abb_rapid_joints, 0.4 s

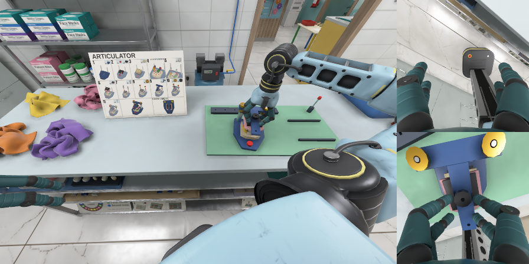R joints 60 108 -57 122 -80 89 -20, 324 -445 130, 0 0 -100, -81 -59 0, 32, tips 18 -24 131, 19 24 131, -19 24 131, -19 -24 131. L joints 125 65 -101 128 -65 98 -27, 350 216 214, 0 0 -100, 0 -100 0, 112, tips 19 66 131, 19 -66 131, -19 -66 131, -19 66 131. Torso joints 677. Base. Head -33 50. Camera 117 -43 513, 54 -35 -76, -55 -84 0
T_ROB_R: MoveAbsJ [60.4,108.3,-56.8,122.2,-80.0,89.3,-19.6], vmax, fine, tool0;
T_ROB_R: g_MoveTo 31.9;
T_ROB_R: Set_thumb [18.5,-23.9,131.2];
T_ROB_R: Set_index [18.6,24.2,131.0];
T_ROB_R: Set_middle [-18.6,23.9,131.0];
T_ROB_R: Set_ring [-18.6,-23.7,130.8];
T_ROB_L: MoveAbsJ [125.1,64.8,-100.9,127.5,-65.4,97.7,-26.9], vmax, fine, tool0;
T_ROB_L: g_MoveTo 111.7;
T_ROB_L: Set_thumb [18.6,66.1,131.0];
T_ROB_L: Set_index [18.6,-66.1,131.0];
T_ROB_L: Set_middle [-18.6,-66.1,131.0];
T_ROB_L: Set_ring [-18.6,66.1,131.0];
Set_torso [676.8];
Set_base [0.0,0.0,0.0];
Set_head [-33.2,49.7];

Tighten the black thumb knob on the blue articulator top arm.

T_ROB_R: MoveAbsJ [62.2,110.4,-59.5,120.9,-79.9,88.8,-82.3], vmax, fine, tool0;
T_ROB_R: Set_thumb [18.5,-24.0,130.5];
T_ROB_R: Set_index [18.6,24.1,131.0];
T_ROB_R: Set_middle [-18.6,23.4,130.3];
T_ROB_R: Set_ring [-18.6,-23.0,130.9];
T_ROB_L: MoveAbsJ [125.0,64.8,-100.9,127.6,-65.5,97.6,-26.9], vmax, fine, tool0;
